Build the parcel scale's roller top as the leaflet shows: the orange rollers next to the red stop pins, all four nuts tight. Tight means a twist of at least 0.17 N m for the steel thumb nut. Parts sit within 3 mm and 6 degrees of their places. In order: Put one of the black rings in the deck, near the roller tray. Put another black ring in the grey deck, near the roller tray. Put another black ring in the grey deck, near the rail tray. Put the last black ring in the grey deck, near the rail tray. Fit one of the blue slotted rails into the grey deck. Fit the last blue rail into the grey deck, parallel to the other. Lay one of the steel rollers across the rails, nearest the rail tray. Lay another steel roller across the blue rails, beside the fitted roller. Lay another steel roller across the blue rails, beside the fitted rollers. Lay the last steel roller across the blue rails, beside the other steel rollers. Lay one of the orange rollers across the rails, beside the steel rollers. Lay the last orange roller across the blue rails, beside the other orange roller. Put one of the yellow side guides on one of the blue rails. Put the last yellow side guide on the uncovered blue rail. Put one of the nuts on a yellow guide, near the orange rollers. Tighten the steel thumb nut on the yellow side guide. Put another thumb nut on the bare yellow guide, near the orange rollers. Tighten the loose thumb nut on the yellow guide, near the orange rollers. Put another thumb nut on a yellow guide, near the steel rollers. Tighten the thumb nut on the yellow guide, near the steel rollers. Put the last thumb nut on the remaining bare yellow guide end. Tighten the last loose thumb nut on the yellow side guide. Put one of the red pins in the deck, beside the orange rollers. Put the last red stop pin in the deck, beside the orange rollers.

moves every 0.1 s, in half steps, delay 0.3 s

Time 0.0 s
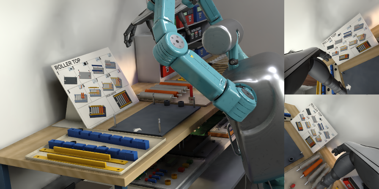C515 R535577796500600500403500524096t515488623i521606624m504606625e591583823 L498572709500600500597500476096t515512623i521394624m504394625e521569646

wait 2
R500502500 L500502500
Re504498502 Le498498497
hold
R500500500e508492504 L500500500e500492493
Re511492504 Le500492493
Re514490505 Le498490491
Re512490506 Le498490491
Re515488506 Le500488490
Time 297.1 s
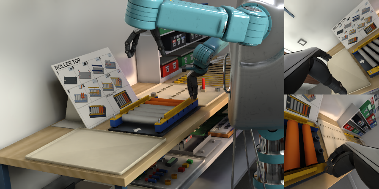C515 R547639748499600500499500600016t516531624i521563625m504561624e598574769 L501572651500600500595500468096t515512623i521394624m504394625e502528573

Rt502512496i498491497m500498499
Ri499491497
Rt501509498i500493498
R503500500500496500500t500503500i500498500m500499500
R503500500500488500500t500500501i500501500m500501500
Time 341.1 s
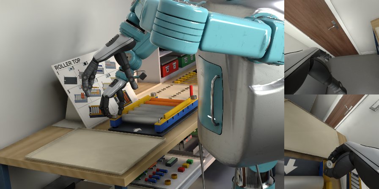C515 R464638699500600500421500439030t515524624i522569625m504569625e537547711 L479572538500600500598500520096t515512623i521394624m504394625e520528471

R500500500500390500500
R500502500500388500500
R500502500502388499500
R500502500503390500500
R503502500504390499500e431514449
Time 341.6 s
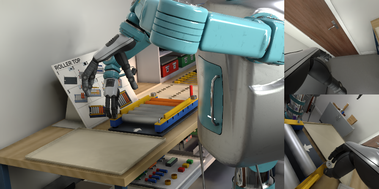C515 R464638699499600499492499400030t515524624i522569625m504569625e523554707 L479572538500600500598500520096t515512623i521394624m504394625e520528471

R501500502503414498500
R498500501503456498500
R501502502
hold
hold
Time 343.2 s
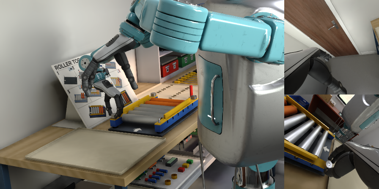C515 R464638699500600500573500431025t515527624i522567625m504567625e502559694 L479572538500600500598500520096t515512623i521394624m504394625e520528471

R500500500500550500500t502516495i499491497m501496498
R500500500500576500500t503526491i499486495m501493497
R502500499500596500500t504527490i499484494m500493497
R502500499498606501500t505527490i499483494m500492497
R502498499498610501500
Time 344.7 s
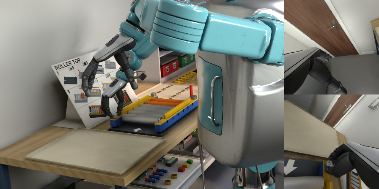C515 R464638699500600500411500455016t514531624i522564625m504561625e540545712 L479572538500600500598500520096t515512623i521394624m504394625e520528471

R499500498500520500500t504512496
R499500498500520500500m501498499e497490500
R499500498500520500500t504511497i499492498m500498499
R500500497500520500500t504515496i499490497m500497499
R500500497500520500500t504518494i499488496m500496498e497494500
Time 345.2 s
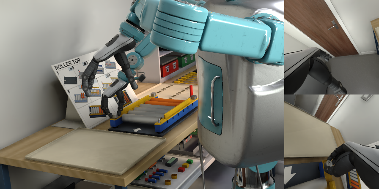C515 R464638699500600501404500472017t515530624i521564625m504561625e540542711 L479572538500600500598500520096t515512623i521394624m504394625e520528471

R500500497497526500500
R500500497497536500500t504517495
R498500497500540500500
R498500497501540502500
R498500497500540500500
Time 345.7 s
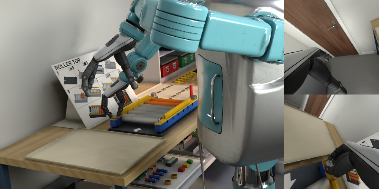C515 R464638699500600500401500489016t515531624i521564625m504561625e540541711 L479572538500600500598500520096t515512623i521394624m504394625e520527471

R499500498500554500500
R499500498500580500500
R499500498500600500500
R497500500500608500500
R497500500500610500500
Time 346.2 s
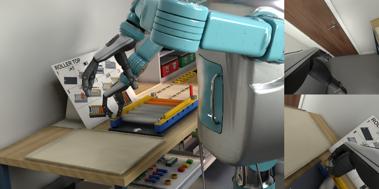C515 R464638699500600500404500528016t514531624i521564625m504561624e541544712 L479572538500600500598500520096t515512623i521394624m504394625e520527471

R497498500500612500500
R497498500502612499500
R497500500500610497500
R497498500500590497500
R500498500502550499500
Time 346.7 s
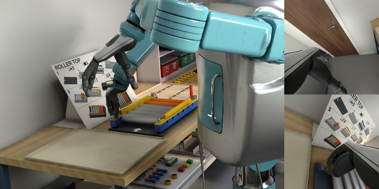C515 R464638699499600499467500594017t514530624i521563625m504560624e526552708 L479572538500600500598500520096t515512623i521394624m504394625e520527471

hold
hold
hold
R498498501
Re507512502
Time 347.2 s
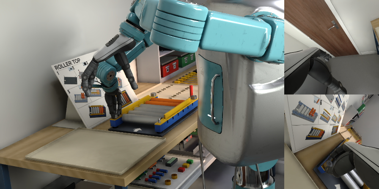C515 R464638699499600500527500596016t514531624i521564625m504561624e515557703 L479572538500600500598500520096t515512623i521394624m504394625e520527471

Rt506517495
Re512520503
hold
Re510522500
Re510524500
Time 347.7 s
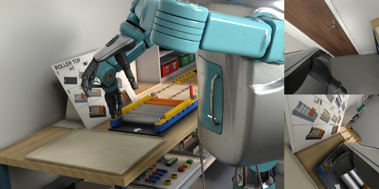C515 R464638699499600500527500596017t515531624i521564625m504560624e516558703 L479572538500600500598500520096t515512623i521394624m504394625e520527471

Re513524500
Re512524499
Re510526497
Re510528497
Re512530496
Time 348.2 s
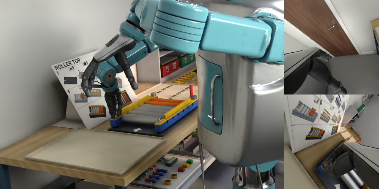C515 R464638699500600500527500596016t516531624i521564625m504560624e518564703 L479572538500600500598500520096t515512623i521394624m504394625e520527471

Re512534493
Re514536492
R498500501500498500500t502510497i500493498m500498499e514532492
R498500501500496500500t500502500i500499500m500499500e509518496
R498500501500486500500t500499500i500501500m500501500
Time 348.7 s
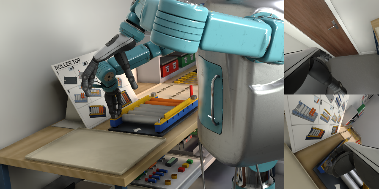C515 R464638699500600500527500596016t516531624i521564625m504560624e522571702 L479572538500600500598500520096t515512623i521394624m504394625e520527471

R498500501500468500500t501499500i500502500m500502500
R498500501500444500500t501499500i500502500m500503500
R498502501500416500500t501498500i500503500m500502500
R500500500500398500500t500497500m500503500
R502500499502390499500t500497500
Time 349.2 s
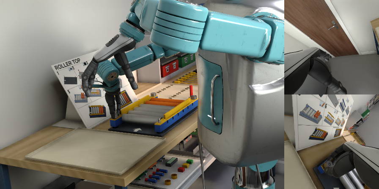C515 R464638699499600500511500599021t515528625i522566625m504562625e525573703 L479572538500600500598500520096t515512623i521394624m504394625e520527471

R500500497500390500500t499498499
R500500497499390498500
R502498499499388498500t499500500m500502500
R503498500499388498500m500503500
R503500500499390498500
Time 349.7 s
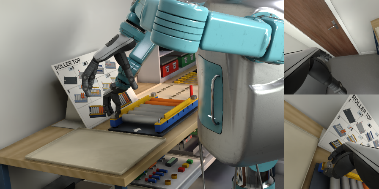C515 R463639699499600501420499560028t515524624i521568625m504566625e528539709 L479572538500600500598500520096t515512623i521394624m504394625e520527471

R504502502499390498500m501501501
R504502502500390500500
R503502500500390500500
R499500498500390500500
R500500500500390500500
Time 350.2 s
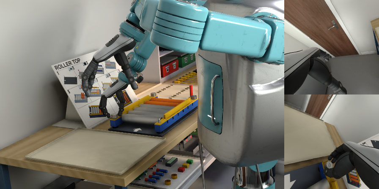C515 R464638699500600500406500465029t515524624i521568625m504568625e533537710 L479572538500600500598500520096t515512623i521394624m504394625e520527471

R500500500500390500500
R501500502502390499500
R501502502502390499500
R500502500502390499500
R498500497500390497500m500501500
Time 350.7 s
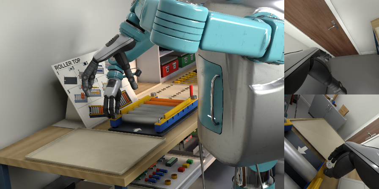C515 R464638699499600500480500402029t515524624i521568625m505568626e526558707 L479572538500600500598500520096t515512623i521394624m504394625e520527471

R498498497502390499500
R498498497502408499500
R499500498502448499500
hold
hold
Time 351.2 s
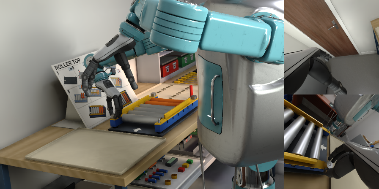C515 R464638699499600500563500423029t515524624i521568625m505569626e510569696 L479572538500600500598500520096t515512623i521394624m504394625e520527471

R499500498500500500500
hold
Rt500502500i500498500m500498500
R500500500500502500500t500506500i500495500m500494500
R500500500500504500500
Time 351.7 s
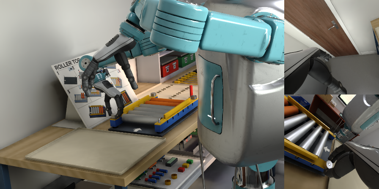C515 R464638699500600500574500433030t515524624i521568625m505569626e506570693 L479572538500600500598500520096t515512623i521394624m504394625e520527471

R500500500500508500500t500505500i500495500m500494500
R500500500500512500500t501506498i499497499m500499499
R500500500500528500500t502516495i499490497m500497498
R500500500500546500500t503525491i499485494m500494497
R502500499500570500500i499485494
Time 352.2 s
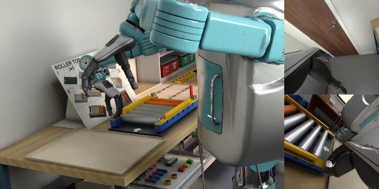C515 R464638699500600500570500429020t515528625i521564626m505562625e507570694 L479572538500600500598500520096t515512623i521394624m504394625e520527471

R502500499500592500500t504525491i499483494m500493498
R500500500498606501500m500495498
R500498500498610501500i499485495
R499498498498610501500t506523492i499486495
R498498497498610501500t506521493m500496498
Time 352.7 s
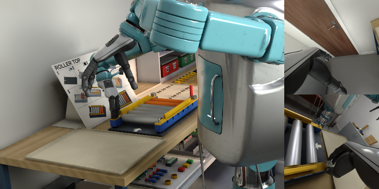C515 R464639699500600501520501402016t513530624i521562625m504560624e515568700 L479572538500600500598500520096t515512623i521394624m504394625e520527471

R498498497498610501500t505520494i499487496
R500498497498610501500t504519494i499488496m500498499
R500500497498612501500t504519494i499489496
R499500498498612501500t505518495
R499498498498610501500i499490497e488460491
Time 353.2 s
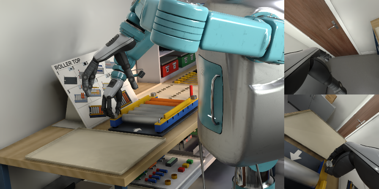C515 R464639699500600500422500437017t514530624i521562625m504560624e532541710 L479572538500600500598500520096t515512623i521394624m504394625e520527471

R496498498498608501500
R496498498498610501500
R497498500500610500500t505517495
R497500500502610499500m500499500
R497500500502608499500t505516495i499491497
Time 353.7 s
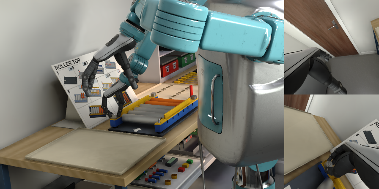C515 R464639699499600499402499522017t514529624i521562625m504560624e530533708 L479572538500600500598500520096t515512623i521394624m504394625e520527471

R497498500500610500500
R498498501500610500500
R498500501500610500500
R499500498500606500500t505517495i500490496
R499500498502574499500
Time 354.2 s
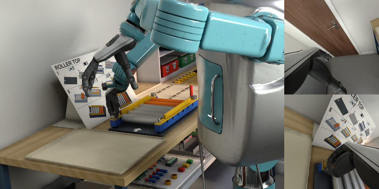C515 R464638699499600500465500594017t514530624i521563625m504561624e530553709 L479572538500600500598500520096t515512623i521394624m504394625e520527471

R499500498502532499500t504518494i499489496m501498499
Rt504518494i499487496m501497499
Rt504519494i499486496
Rt504518494
Rt503513496i499489497m500498499
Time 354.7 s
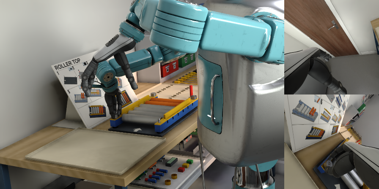C515 R464639699500600500527500596017t515531624i521564625m504561624e524578700 L479572538500600500598500520096t515512623i521394624m504394625e520527471

Rt503511497i499491497m500499499
R498500501500498500500t501505499i500496499m500499500
R498500501500494500500t501500500i501500500m500500501
R498500501500476500500t500499500i500501500m500501500
R498500501500456500500t500499500i500502500m500502500e517460525
R498500501500430500500t500499500i500502500m500503500
R498500501500406500500t500497500i500504500m500504500
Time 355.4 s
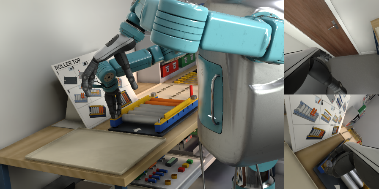C515 R464639699500600500523500597019t515529624i522565626m504561625e524577700 L479572538500600500598500520096t515512623i521394624m504394625e520527471

R500500500500394500500i500503500
R500500497500390500500t500498499
R499500496498388501500t500499499
R500500497497388500500
R503498498499390498500t500501500m500501500
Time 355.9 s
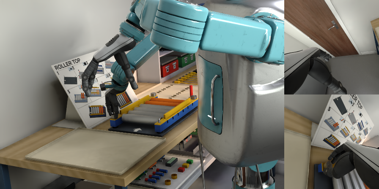C515 R463639700499600501442498581028t515525624i521569626m504566625e529548709 L479572538500600500598500520096t515512623i521394624m504394625e520527471

R503498500500390500500
R503500500500390500500m500502501
R504502502500388497500
R504504502500388497500m500501500
R500502500500390500500
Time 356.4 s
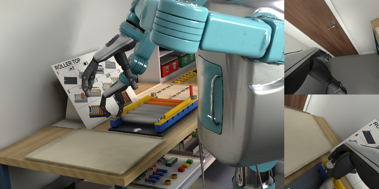C515 R463638699499600500400499504028t515525624i521569626m504567625e529532708 L479572538500600500598500520096t515512623i521394624m504394625e520527471

R499500498498390501500
R500500500500390500500
R500500500500390500500
R500502500502390499500
R500502500502390499500
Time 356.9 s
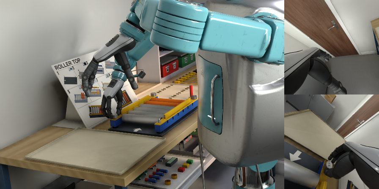C515 R464639699499600500443500418028t515525624i521569626m504569625e532546710 L479572538500600500598500520096t515512623i521394624m504394625e520527471

R500500500500392497500
R499500498502392499500
R498500497502392499500
R498500497503424498500
hold
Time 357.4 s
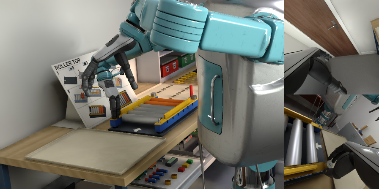C515 R464639699499600499538500408028t515525624i521569626m504569625e515567701 L479572538500600500598500520096t515512623i521394624m504394625e520527471

R500500500502494499500
R500500500500500500500
hold
Rt500503501i500495500m500496500
R502500499500502500500i500494500m500495500
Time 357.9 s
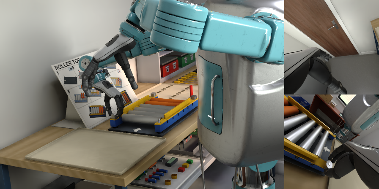C515 R464638699500600500574500433028t515525624i521569626m504569625e506569693 L479572538500600500598500520096t515512623i521394624m504394625e520527471

R502502499500506500500t500504500i500494500m500495500
R500502500500510500500t500501500i500498500m500498500
R498500501500520500500t501510497i499494498m500498499
R500500500500536500500t502521493i499487495m500496497
R500500500500556500500t503528490i499482493m500493497
R502500499500582500500
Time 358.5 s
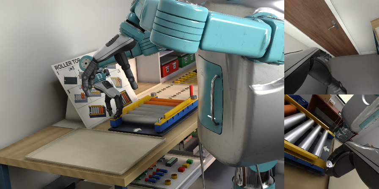C515 R464639699500600500570500429021t515527625i521563626m504563625e507569694 L479572538500600500598500520096t515512623i521394624m504394625e520527471

R502500499498602501500t505527490i499481493m500495499
R502498499498608501500t506526490i499482493
R499498498498610501500t507524492i498484494m501496499
R499498498498610501500t507521493i498486495m501497499
R500498497498610501500t507519494i498487496
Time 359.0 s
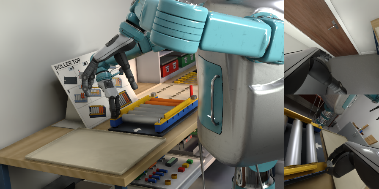C515 R464639699500600501520501402016t512530624i522562625m504560624e517566702 L479572538500600500598500520096t515512623i521394624m504394625e520527471

R500498497498610501500t505518494i499488496m500499499
R500500497498610501500t505516495i499489496
R500500497498610501500t504515496i500490497
R499498498498610501500t505516495i500489496m500499500
R498498497498610501500t505518495i499488496e472460486
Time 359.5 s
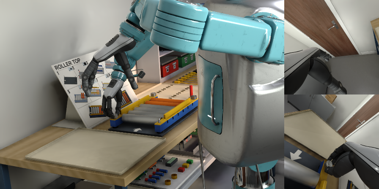C515 R464639699500600501429500430017t514530624i521563625m504560624e532544710 L479572538500600500598500520096t515512623i521394624m504394625e520527471

R498498497498610501500m500498499
R496498498500610500500t505519494i499487495
R496498498500610500500i499487496
R497498500500610500500
R497498500500608500500
